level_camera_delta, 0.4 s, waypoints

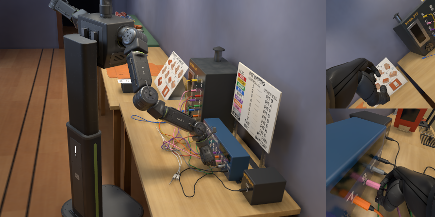R 301 961 1464, 36 86 35, 22 29 -93, 0, tips 14 34 90, 16 42 91, 5 37 53, -9 36 47, -18 35 43. L -219 639 2285, 33 94 8, -92 34 -21, 13, tips 14 -22 90, 14 -58 92, 5 -37 62, -8 -34 55, -18 -33 50. Base. Camera 994, 2 42 91, 100 -5 0

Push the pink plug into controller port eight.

R509497504493499498501t503515491i503485489m500500500r500500500l500500500 L502500501500500500501t500500500i500500500m500500500r500500500l500500500
